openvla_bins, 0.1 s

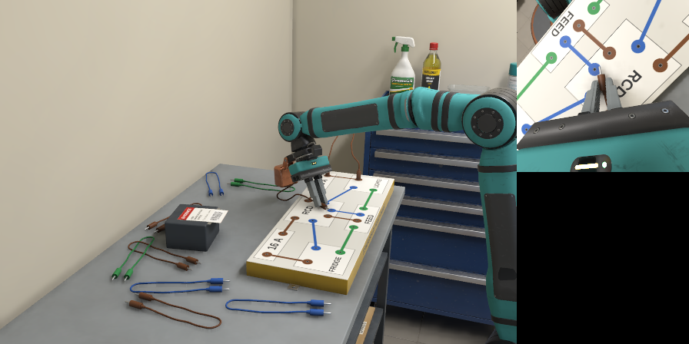R 174 83 1598, 29 95 -11, -84 20 -51, 13. Base. Camera 703, -1 -93 -35

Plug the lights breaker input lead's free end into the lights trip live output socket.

128 126 128 128 128 128 0 128 128 128
